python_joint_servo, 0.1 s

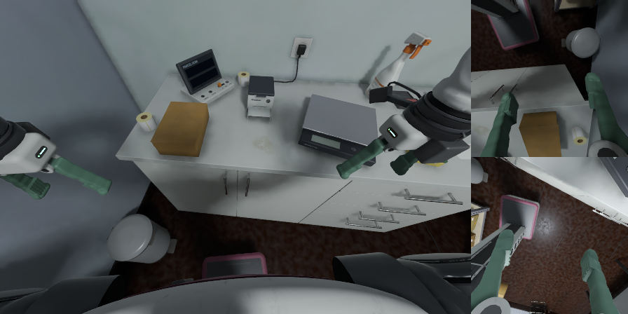R joints 6 130 126 -52 73 -151, 271 -287 220, 0 0 -100, 0 -100 0, 100. L joints 6 130 126 -53 73 -151, 271 287 218, 0 0 -100, 0 100 0, 100. Torso joints 757. Camera 123 -5 495, 58 -4 -81, -7 -100 0
right.servo_j([0.104, 2.274, 2.192, -0.916, 1.271, -2.628])
right.gripper.move(0.100)
left.servo_j([0.100, 2.275, 2.195, -0.918, 1.266, -2.627])
left.gripper.move(0.100)
torso.move(0.757)

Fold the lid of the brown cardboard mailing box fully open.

right.servo_j([0.122, 2.278, 2.180, -0.901, 1.293, -2.636])
left.servo_j([0.118, 2.278, 2.183, -0.903, 1.288, -2.635])
torso.move(0.731)
